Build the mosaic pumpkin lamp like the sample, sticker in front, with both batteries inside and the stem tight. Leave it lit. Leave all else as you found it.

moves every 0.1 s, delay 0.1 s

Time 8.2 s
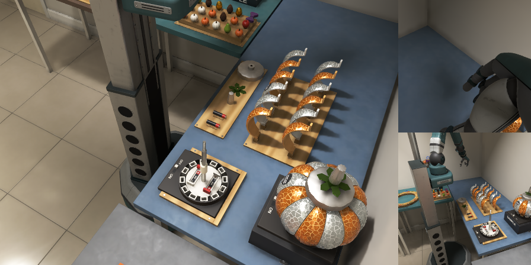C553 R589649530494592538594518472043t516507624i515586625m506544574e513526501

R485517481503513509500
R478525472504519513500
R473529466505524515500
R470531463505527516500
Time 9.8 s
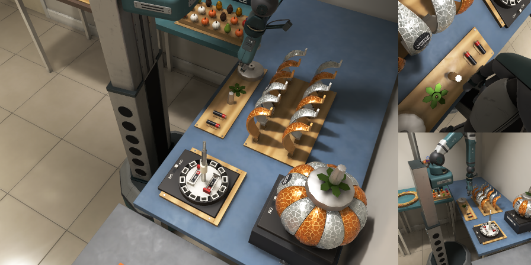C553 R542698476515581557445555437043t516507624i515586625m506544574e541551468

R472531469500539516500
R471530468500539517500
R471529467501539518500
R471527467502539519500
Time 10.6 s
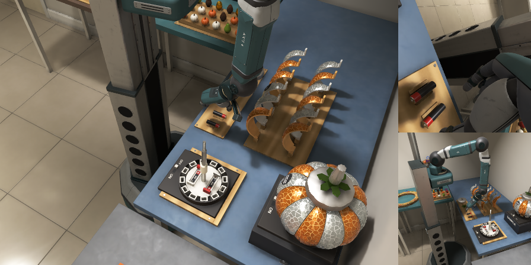C553 R515723445523591536408509537043t516507624i515586625m506544574e527584424

R495519494500507504500
R500511499
hold
hold
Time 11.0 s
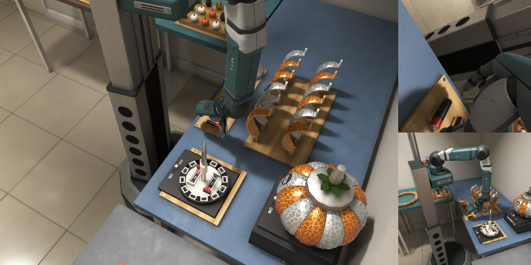C553 R511731441520592534414500551043t516507624i515586625m506544574e523594419

hold
R503505502498500501500
R505511505497500502500t500504500i500495500m500500499
R505513505t500503500i500497500m501500500
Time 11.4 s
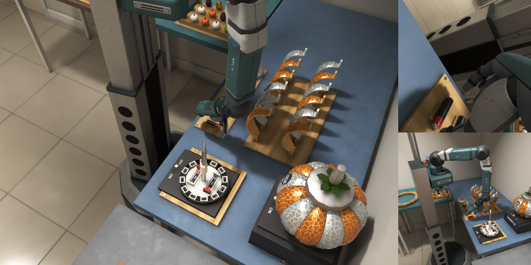C553 R512732441519592533414500551043t516507624i515586625m506544574e524594420

R503513504498499501500t500503500i500496500m500500499
R501512501t500499500i500499500m500500501
R500510500t500501500i499500500
R500505500500500500500i500501500
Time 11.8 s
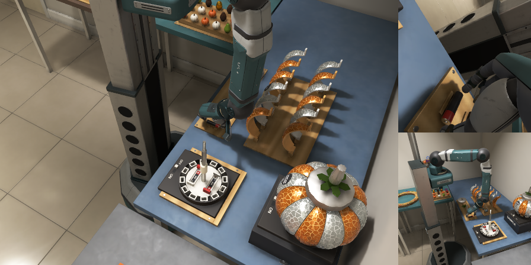C553 R514738443518594530413500550039t516510624i515582625m506544574e527599421

hold
hold
R499500500t500504500i500495500
Rt500504500
Rt500504500i500495500
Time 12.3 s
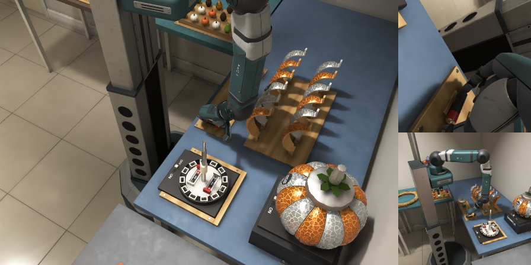C553 R513739443518594530414500550037t515511624i515583625m506544575e527601421

Rt500504500i500495500
Rt500504500i500495500
Rt500499500i500499500
Rt500503500i500496500m500500499
Rt501508499i501492499m500500497
Rt501511499i501490499
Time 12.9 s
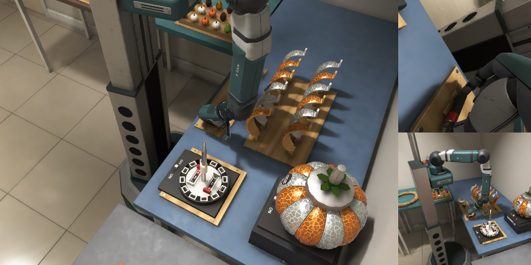C553 R513739443518594530414500550031t515514625i515577626m506544574e527601421

Rm500500497
Rt500512498i501488498m500500497
Rm500500497
Rm500500497
Rm500500497
hold
R500494500499499499500t501511499m500500497
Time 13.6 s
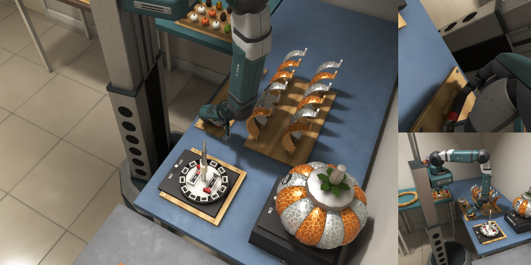C553 R513739443518594530414500550030t515516624i515576625m506544568e527601421

R499483499499498496500
R497474496496496490500m500500497
R493470490492492481500
R489475483488489476500
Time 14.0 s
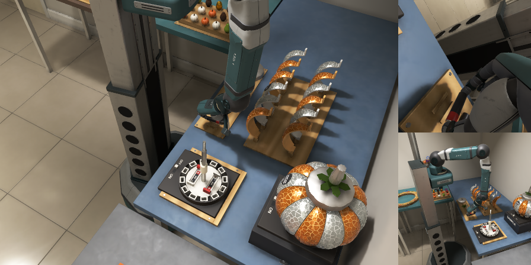C553 R513731441527592527412513546030t515515624i515576625m506544564e525592421

R486486477485487477500m500501499
R486494473482486480500
R487496471480485483500
R488496470478483487500
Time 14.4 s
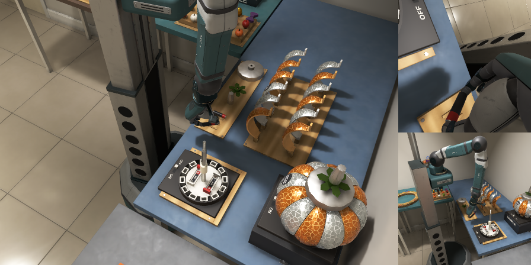C553 R508725430553584514416550519030t515515624i515576625m506545563e509578416

R489496470476481490500
R489497471475480494500
R489497471474479497500
R488496470473479501500
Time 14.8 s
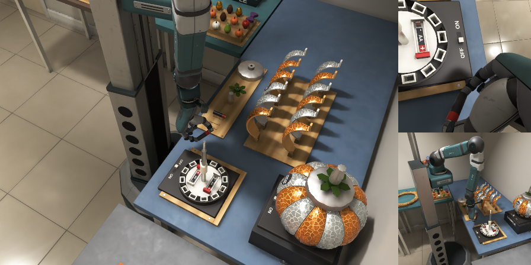C553 R503723417561579502424560475030t515515624i515576625m506545563e496578412

R488496470473479504500
R489497470473479508500
R489497469473479511500
R490498470475482512500
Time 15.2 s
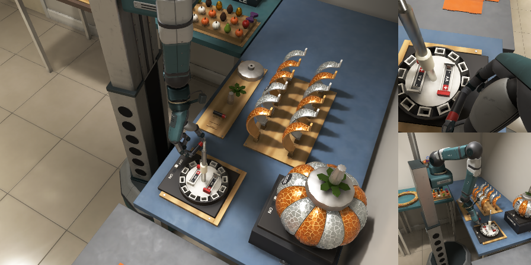C553 R497721403556582488436534431030t515515624i515576625m506545563e488583409

R491502471478486512500
R496507476485490509500
R504511484492494505500
R507510491497497502500
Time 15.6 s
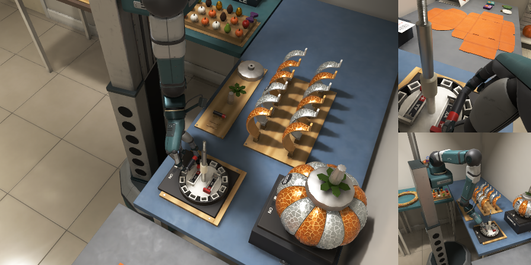C553 R494723391546585475448503415030t515515624i515576625m506545563e484592407

R504505496
R501502500500500500500
hold
hold
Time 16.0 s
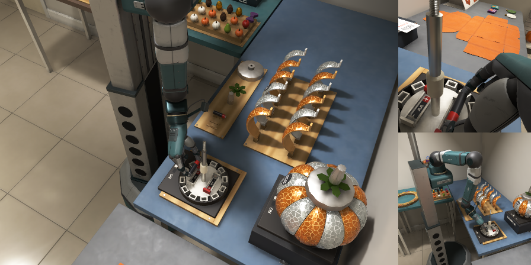C553 R496725389546586475450502413030t515515624i515576625m506545563e485596406

R503506498500500499500
R505512497
R504513497499500499500
R502510499t500509499i501492499
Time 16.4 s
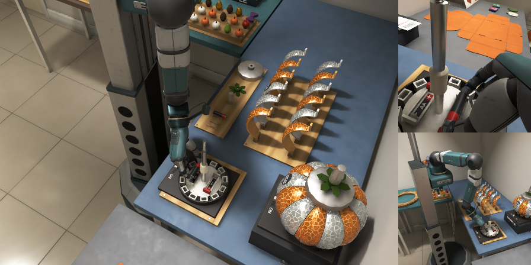C553 R497728388547585475450502413030t515515624i515576625m506545563e486598406

R501505500t500503500i500497500
Rt500499500i500501500
Rt500497500i500503500
Rt500495500i500505500
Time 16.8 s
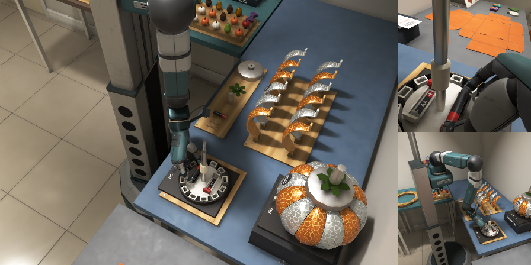C553 R497730388547585474450502413032t515514624i515577626m506545563e487602406

Rt500491500i500510500m500499505
Rt500494500i500511500m500498507
Rt500497500i500510499m500498508
Ri500502500m500500506
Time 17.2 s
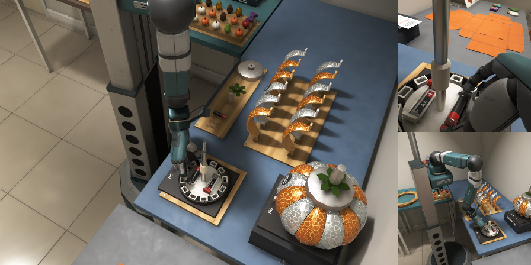C553 R497730388547585474450502413044t515507624i515587626m506543568e487601406

Ri500498500m500501504
hold
Rm500500502
Rm500500501
R500499501501500500500
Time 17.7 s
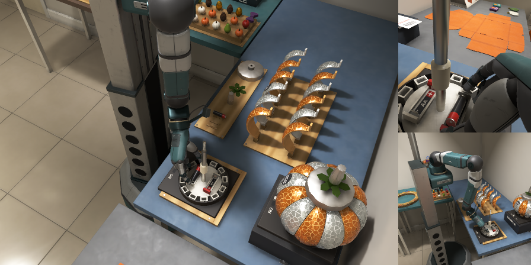C553 R497730388547585475450502413044t515507624i515587625m506543574e487601406

R503492504506499501500
R506484508512499501500
R509484513518498501500
R512487517523497502500
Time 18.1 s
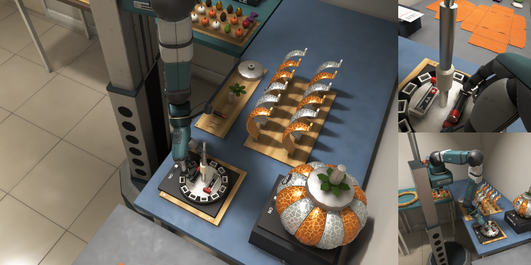C553 R499726391547587486451512414043t515507624i515587625m506543574e488594407

R512491516523497503500
R511496514520497503500
R507502508512498502500
R503507502
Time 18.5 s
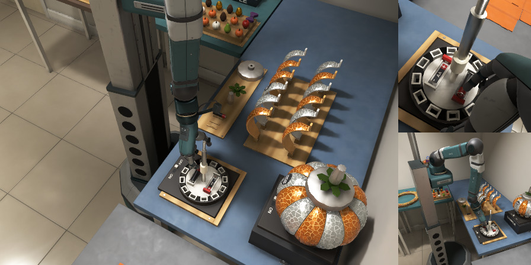C553 R504723399543589515454536419043t515507624i515587625m506543574e492580410

R500509500
R500508500
R501508500
R501507501
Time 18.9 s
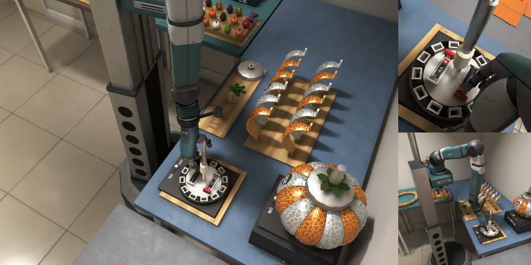C553 R504726399543589516454537420043t515507624i515585625m506543574e493582410

R500505500
Ri500502500
hold
Ri499505500
R502500502
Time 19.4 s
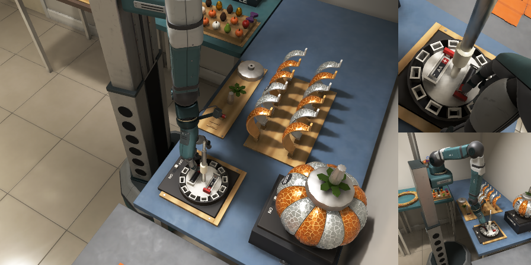C553 R503728399543589516454537419042t515507624i516583625m506543574e492583409

R502491503501502499500i499506500
R501479506502505498500i499505500
R497471516506514496500i500501500
R495469525510524494500i500498500
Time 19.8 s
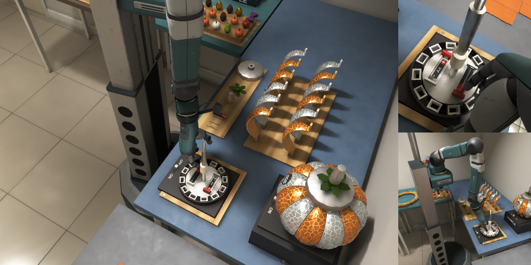C553 R503721401546588515449540423044t515507624i515589625m506543574e492579411

R497476528513528494500
R501487529514527495500
R505498528515525497500
R507506527515523499500
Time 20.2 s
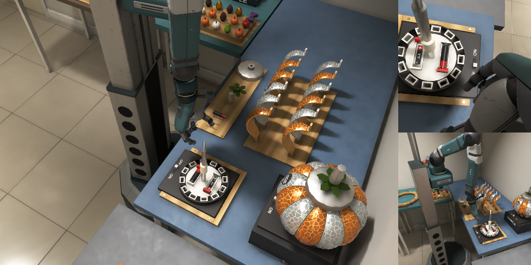C553 R503713413558581510429556458043t515507624i515587625m506543574e493567415

R509512527515522501500
R510514527515520503500
R511515526514519505500
R512515527514518508500
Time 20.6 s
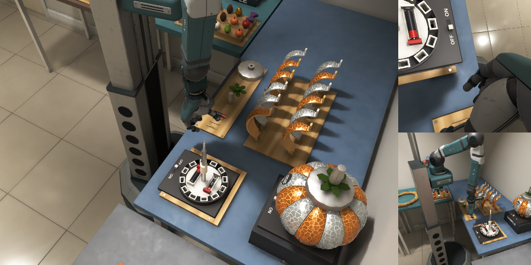C553 R507718425559580508420559496043t515507624i515587625m506543574e501570416

R512515526513517510500
R511515526511516512500
R512514526509514513500
R512512525508513515500
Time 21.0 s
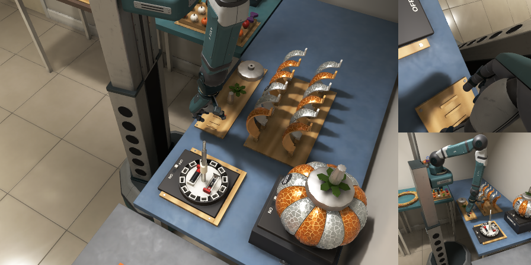C553 R512725437548587510415544528043t515507624i515587625m506543574e515577419

R512509525507512517500
R512505524505510519500
R513501523503509520500
R513500521501507520500
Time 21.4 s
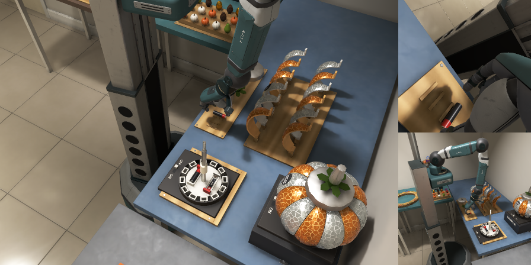C553 R517728448524596511413517546043t515507624i515587625m506543574e532583428

R509506515500504514500
R504513508499502508500
R500510502
hold
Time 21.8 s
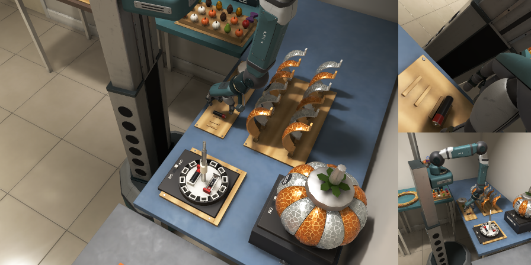C553 R520732454506599510414500551043t515507624i515587625m506543574e543590438

hold
R500500500500500500500
hold
R500502499t500503500i500497500
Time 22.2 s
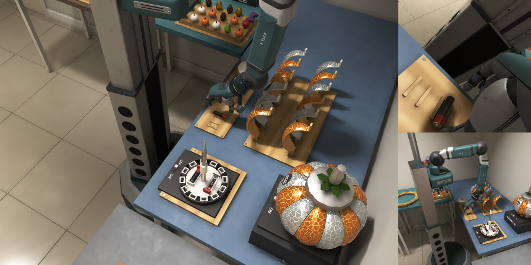C553 R520732454506599510414500551043t515507624i515587625m506543574e543591438

R500508499i500496500
R499515499501499499500t500503500i500497500
R499517500t500503500i500497500
R500515500t500499500i500499500
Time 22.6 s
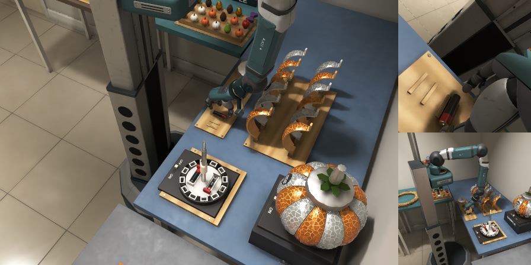C553 R520737454507599511413500550039t515510624i515583625m506543574e543595437

R500509500t500501500i500501500
Ri500501500
hold
Rt500504500i500495500
Rt500504500
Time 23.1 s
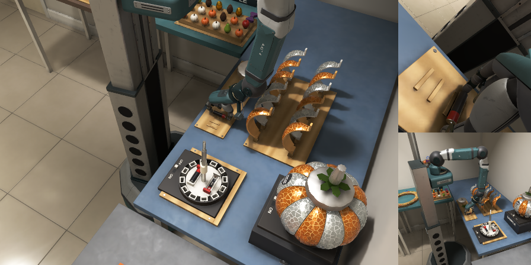C553 R520739454507599511413500550038t515511624i515582625m506543574e544599437

Rt500504500
Rt500504500i500495500
Rt500504500i500495500
Rt500504500
Rt500504500i501498500
